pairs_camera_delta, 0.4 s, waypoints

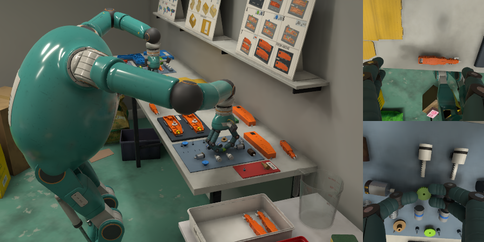R 153 107 1405, 2 92 39, -90 19 -40, 15, tips 0 -17 130, 12 15 131, -12 15 131. L -128 -168 1806, 1 92 40, 30 37 -88, 126, tips 0 75 145, 12 -74 147, -12 -74 147. Base. Camera 661, -2 -92 -39

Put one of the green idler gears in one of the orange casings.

R: position x=+0 y=-3 z=-1 grip=-15 thumb thumb_x=+0 thumb_y=+3 thumb_z=-2 index index_x=+0 index_y=-3 index_z=-1 middle middle_x=+0 middle_y=-3 middle_z=-1 | L: position x=+0 y=+0 z=+0
